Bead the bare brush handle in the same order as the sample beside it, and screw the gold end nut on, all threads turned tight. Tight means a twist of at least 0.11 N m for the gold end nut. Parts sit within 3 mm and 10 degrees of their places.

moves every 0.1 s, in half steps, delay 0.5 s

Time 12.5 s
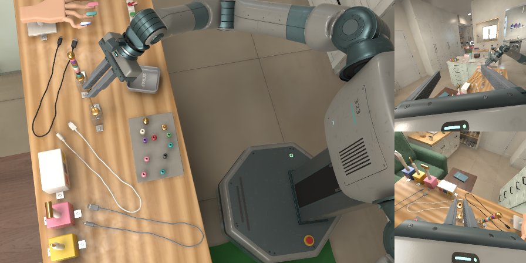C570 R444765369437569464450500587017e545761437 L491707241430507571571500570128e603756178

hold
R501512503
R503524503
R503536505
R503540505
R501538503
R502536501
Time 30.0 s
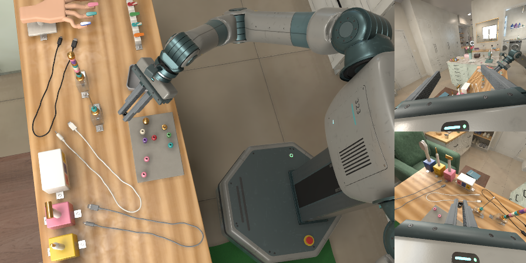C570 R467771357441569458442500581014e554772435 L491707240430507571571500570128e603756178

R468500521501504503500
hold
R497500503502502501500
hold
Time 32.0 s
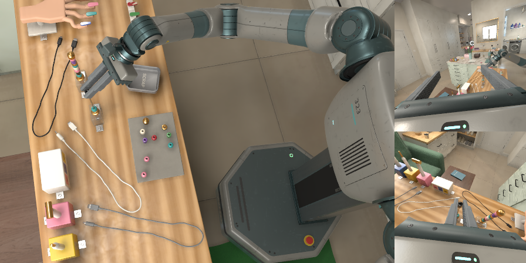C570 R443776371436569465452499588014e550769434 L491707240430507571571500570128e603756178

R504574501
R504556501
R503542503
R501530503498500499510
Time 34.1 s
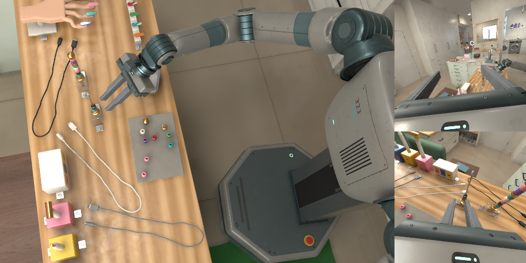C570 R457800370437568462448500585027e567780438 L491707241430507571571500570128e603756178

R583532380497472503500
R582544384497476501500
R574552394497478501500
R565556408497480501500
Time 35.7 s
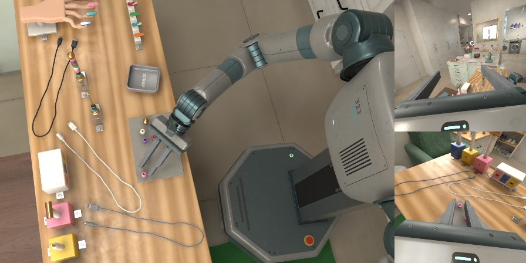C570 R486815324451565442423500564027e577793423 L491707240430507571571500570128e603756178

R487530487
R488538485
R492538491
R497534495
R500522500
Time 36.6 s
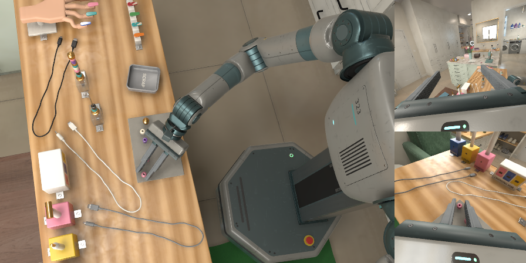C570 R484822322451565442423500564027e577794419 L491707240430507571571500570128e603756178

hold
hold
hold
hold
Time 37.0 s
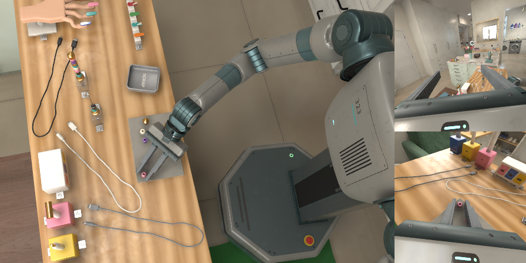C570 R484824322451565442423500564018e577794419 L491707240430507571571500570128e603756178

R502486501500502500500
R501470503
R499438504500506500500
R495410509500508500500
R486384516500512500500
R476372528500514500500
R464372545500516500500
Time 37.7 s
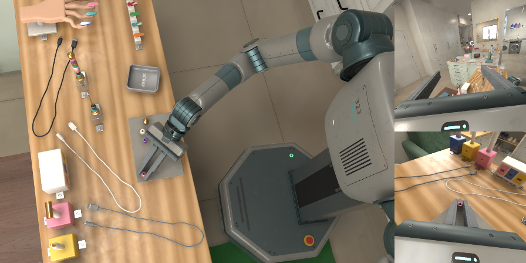C570 R484823322451565442424500565017e577794419 L491707240430507571571500570128e603756178

R452378562500518500500
R441386575500518500500
R433394581499516502500
R429398584499516502500
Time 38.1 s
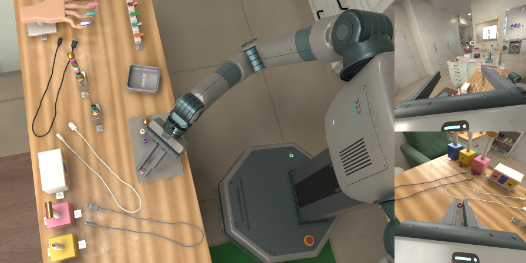C570 R482809323448565445427500568017e572792418 L491707240430507571571500570128e603756178

R428402588500516500500
R427402589500518500500
R427406591500518500500
R421420596499518502500
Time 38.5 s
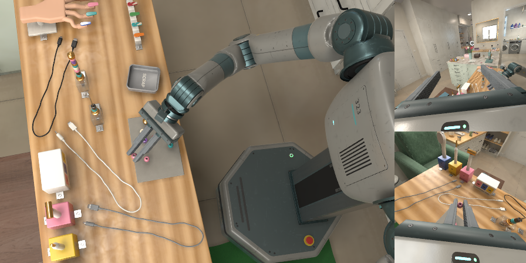C570 R475790333444566450434500575017e563786421 L491707240430507571571500570128e603756178

R417434601499516502500
R417458601499516502500
R423478596500514500500e480468521
R440492577
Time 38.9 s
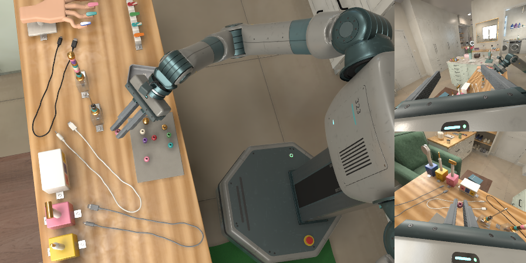C570 R463775346439566455441500580017e554777426 L491707240430507571571500570128e603756178

R458500555500508500500
R477500530
hold
hold
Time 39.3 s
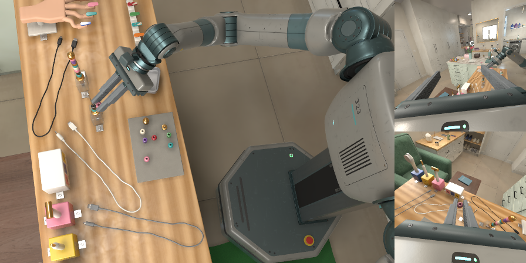C570 R448765364435565461449500586017e549769431 L491707240430507571571500570128e603756178

R501498503
hold
hold
R502510501
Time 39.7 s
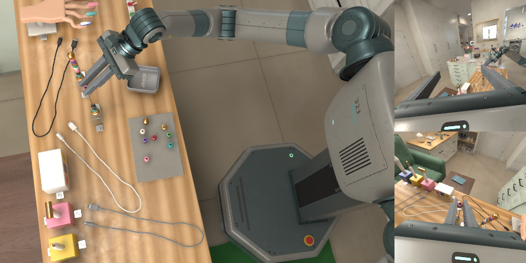C570 R443765371434565463452500588017e548768432 L491707241430507571571500570128e603756178

R504522501
R504534501
R501538503
R501538503
R501536503
R502532501
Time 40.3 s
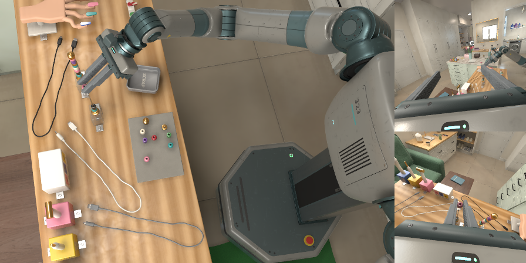C570 R442765371434565463452500588017e548768432 L491707240430507571571500570128e603756178

R504536501
R504550501
R502566501
R502582501
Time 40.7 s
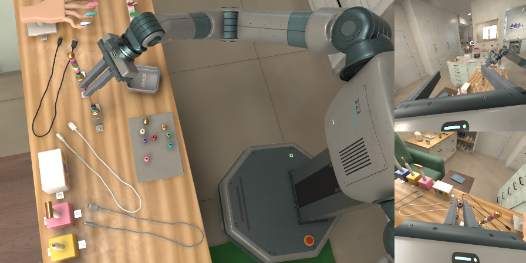C570 R442772371434565463452500588017e551771433 L491707241430507571571500570128e603756178

R502590501
R501578503
R504564501e522526486
R504546501
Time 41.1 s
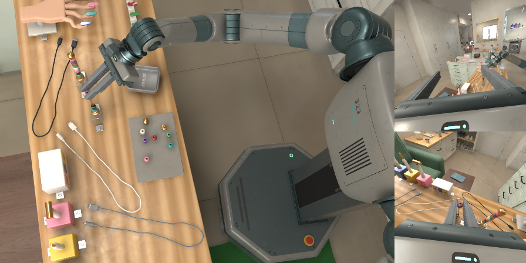C570 R443778371434565463452500588017e554774432 L491707240430507571571500570128e603756178

R502534501500500500510
R501520503
hold
hold
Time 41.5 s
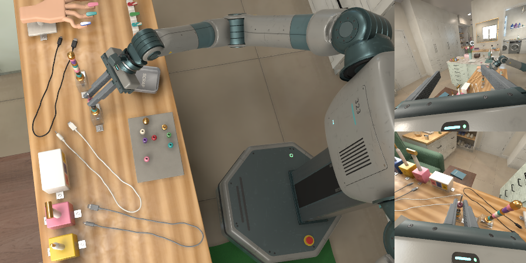C570 R442792371434565463452500588017e559778431 L491707240430507571571500570128e603756178

hold
hold
R513494506
R525488513
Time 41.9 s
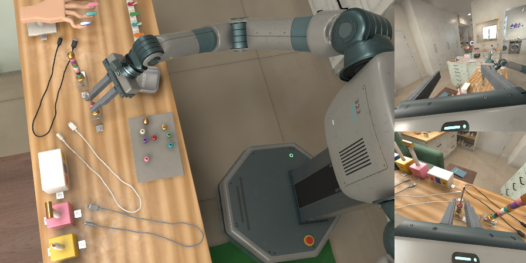C570 R443798371434565463452500588027e561780430 L491707240430507571571500570128e603756178

R547484522
R563482526
R563490519500494500500
R554496508500488500500
R550508496500478500500
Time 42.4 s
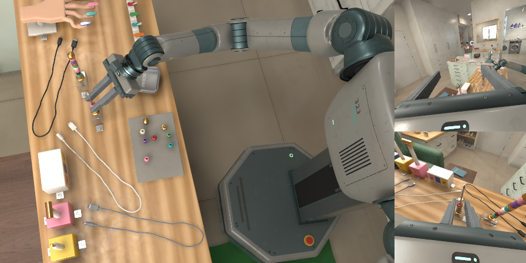C570 R443798371434565463452500588027e562780431 L491707240430507571571500570128e603756178

R556516485500468500500
R565526476500458500500
R572532469500454500500
R575540466501452498500
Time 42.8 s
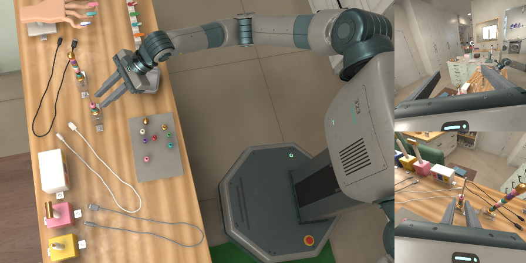C570 R452796375434565463451500587027e568781438 L491707241430507571571500570128e603756178

R572542468501452498500
R570548467501452498500
R572552469500452500500
R569554471500452500500
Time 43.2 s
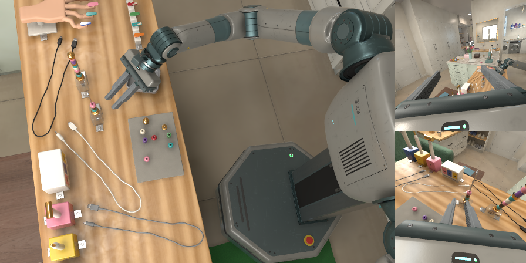C570 R462799371443565450434500575027e573778444 L491707241430507571571500570128e603756178

R564548473500456500500
R549538481501466498500
R534526486501476498500
R520514492
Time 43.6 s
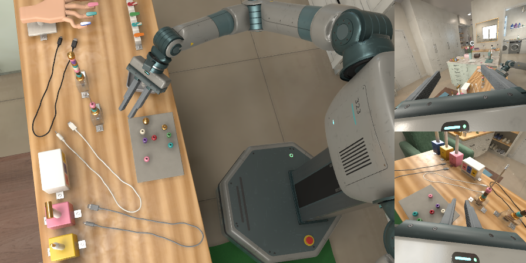C570 R473807366459566438417500555027e575776449 L491707241430507571571500570128e603756178

R510506495500494500500
hold
hold
hold
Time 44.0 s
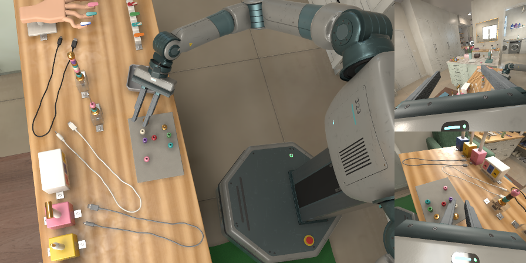C570 R481814362472566431407500538027e575776449 L491707241430507571571500570128e603756178

R499510496
R498520489e495516477
R496532482
R496538482
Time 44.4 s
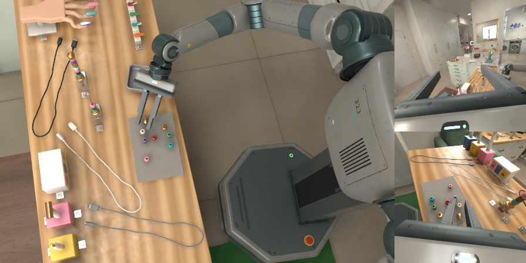C570 R483815361475566430406500534027e575776449 L491707241430507571571500570128e603756178

R496538486
R498534493
R501522498
hold
hold
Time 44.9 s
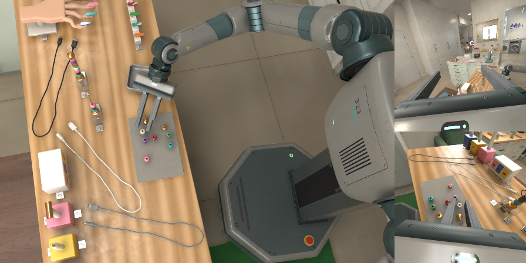C570 R482818359475566430406500534027e575778446 L491707241430507571571500570128e603756178

R502498501502500501473
R502498501
hold
hold
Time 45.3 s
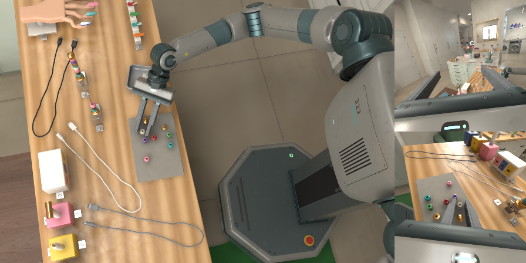C570 R482824358475566430406500534027e575780444 L491707241430507571571500570128e603756178

hold
hold
R502486501498502499500
R499472502498506499500
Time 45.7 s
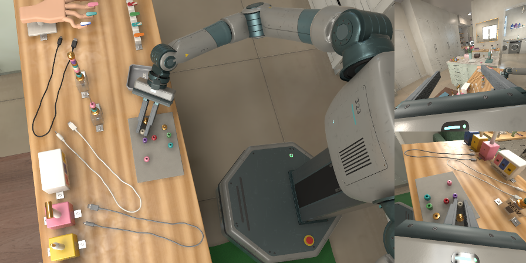C570 R482824358475567430406500534017e575780444 L491707241430507571571500570128e603756178

R497442501500512500500
R495416503500520500500
R488390504499524502500
R480374508499528502500
R471368511499532502500e473480506
R461366514498534499500e463482496
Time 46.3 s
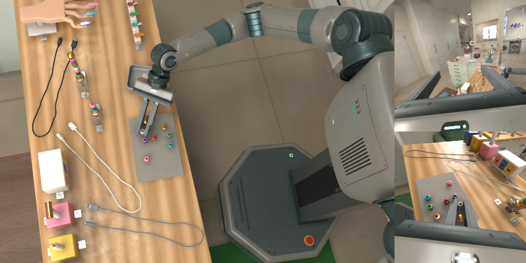C570 R482821358473567431407500537017e575779445 L491707241430507571571500570128e603756178

R450368517498536499500
R442370521498536499500
R436374521500536500500
R435380522500536500500
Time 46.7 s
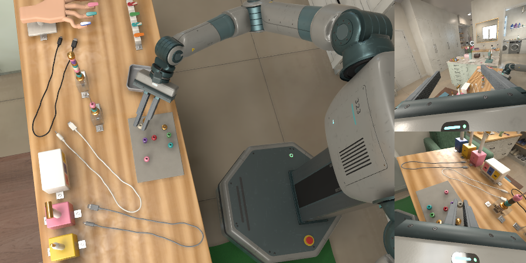C570 R479805359464567435412499548017e574776448 L491707241430507571571500570128e603756178

R440402522499534502500
R444424521499532502500
R442446521499526502500
R433458522500524500500
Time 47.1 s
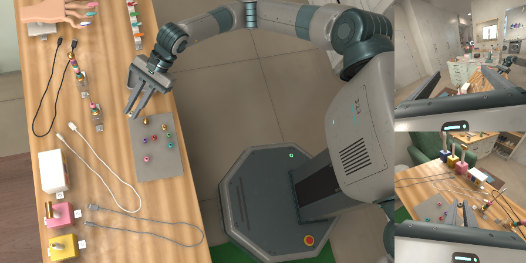C570 R470782362451567444425500566017e565772447 L491707241430507571571500570128e603756178

R420472525500522500500
R410482529500524500500
R421492526502520501500
R443498519501516503500
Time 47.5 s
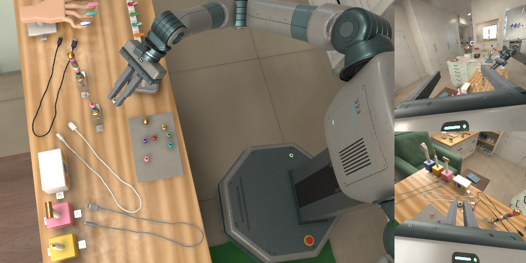C570 R461769365442567452436500577017e556768443 L491707240430507571571500570128e603756178

R468500512
R487498506499504502500
hold
R501498503
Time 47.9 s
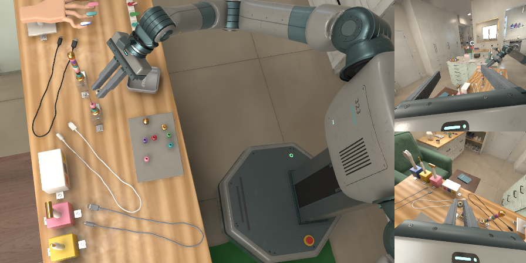C570 R447765369437567461448501585017e548765438 L491707240430507571571500570128e603756178

hold
hold
R504512501
R504526501
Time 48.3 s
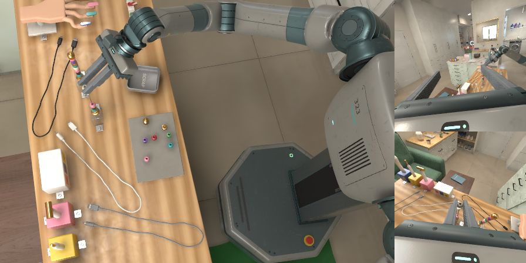C570 R443765371435566464451500587017e547764436 L491707240430507571571500570128e603756178

R504538501
R501540503
R501538503
R502536501
R502538501
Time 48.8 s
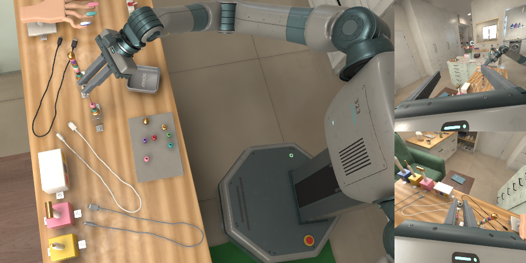C570 R443766371435566463451500587017e548765436 L491707240430507571571500570128e603756178

R504544501e517524489
R504562501
R502578501
R502582501
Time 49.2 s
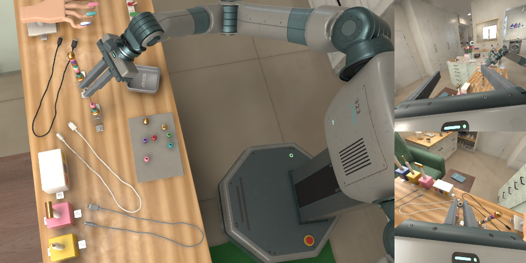C570 R443773371435566463451500587017e550768436 L491707241430507571571500570128e603756178

R501570503
R503552503
R504538501500502500510
R504524501
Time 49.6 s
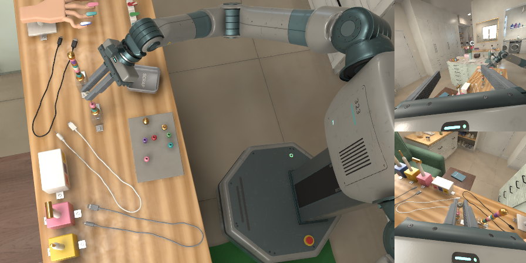C570 R443782371435567463451500587017e554772435 L491707240430507571571500570128e603756178

hold
hold
R502500501
hold
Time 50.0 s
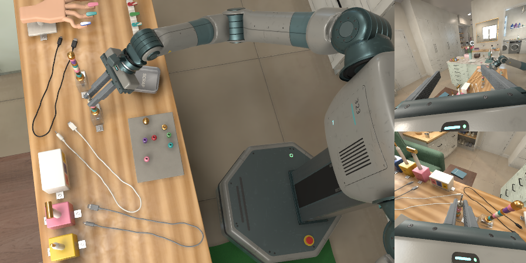C570 R443792371435566463451500587017e558775434 L491707241430507571571500570128e603756178

hold
R512494508
R525488515
R549484523
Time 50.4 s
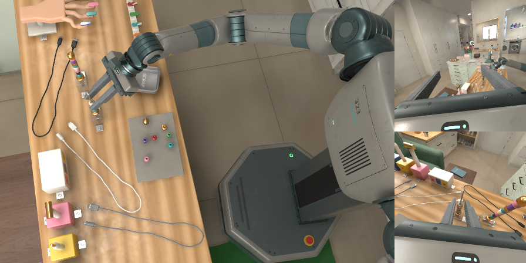C570 R443794371435567464452500588027e558776434 L491707240430507571571500570128e603756178

R568482525500498500500
R569486519500496500500
R563494507500490500500
R565506490501482498500
R572516474501474498500
R596526459503466499500
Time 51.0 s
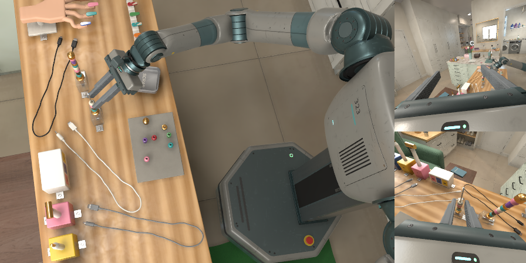C570 R447793373435567464452500588027e562776438 L491707240430507571571500570128e603756178

R615532446501460498500
R628538440501456498500
R627542442501454498500
R610538449501458498500
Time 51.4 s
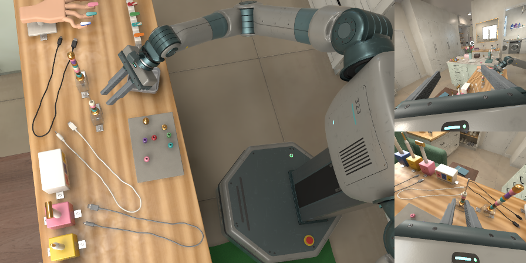C570 R458792374437567460447500585027e568776444 L491707241430507571571500570128e603756178

R592536459501462498500
R582538463501468498500
R584544463501470498500
R593556457501470498500
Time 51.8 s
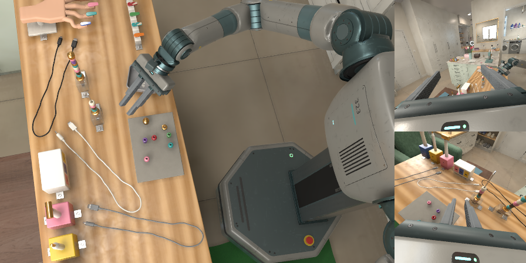C570 R478798364449568447428499569027e577776450 L491707241430507571571500570128e603756178

R594560458501468498500
R581554466503472499500
R559540476501478498500
hold
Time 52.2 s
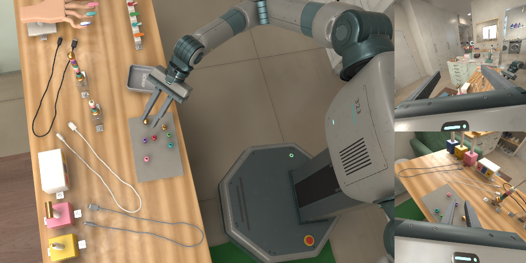C570 R490804358459568440417499555027e581775453 L491707241430507571571500570128e602756178

R515510494500494500500
hold
hold
hold
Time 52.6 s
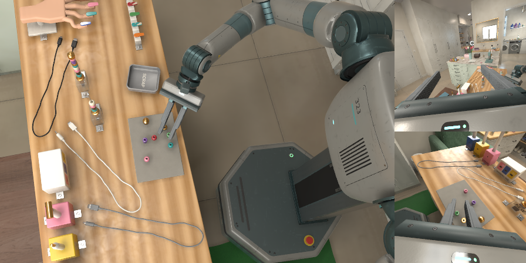C570 R504813351470569434409500541027e586776454 L491707241430507571571500570128e602756178

R500508494
R496518486
R496530480
R494536479
